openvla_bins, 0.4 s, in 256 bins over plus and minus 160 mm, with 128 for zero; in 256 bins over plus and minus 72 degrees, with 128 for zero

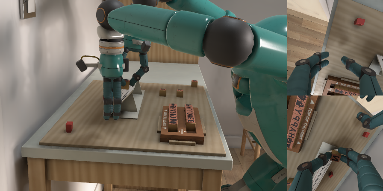R -47 -43 1046, -22 94 27, -88 -7 -48, 17, tips 0 -17 145, 12 15 146, -12 19 146. L -83 38 917, -4 96 28, -18 -28 94, 31, tips 0 24 146, 12 -23 147, -12 -24 147. Base. Camera 382, 3 -96 -28

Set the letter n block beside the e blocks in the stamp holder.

197 159 90 127 134 138 5 128 128 128 128 128 128 128 128 128 128 128 128 128 128 128 62 128 128 128 128 128 128 128 128 128 128 128 128
